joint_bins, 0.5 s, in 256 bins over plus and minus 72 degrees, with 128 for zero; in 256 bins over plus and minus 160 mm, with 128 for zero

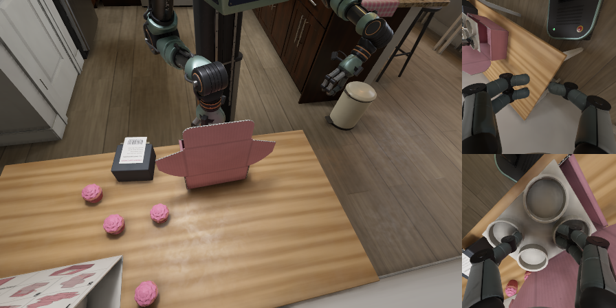R joints -34 -1 136 -1 -102 -33, 231 -237 922, 0 0 -100, 84 54 0, 53, tips 0 -35 146, 12 35 147, -12 35 146. L joints -25 46 125 73 -77 -69, 302 222 976, 1 -58 -82, -1 82 -58, 26, tips 0 22 129, 12 -21 130, -12 -21 130. Torso joints 851. Base. Camera 650 -478 1506, -46 37 -81, 55 83 6

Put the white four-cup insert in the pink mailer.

133 131 109 130 142 130 77 128 128 128 128 128 128 128 128 128 128 128 128 128 128 128 52 128 128 128 128 128 128 128 128 128 128 128 128 128
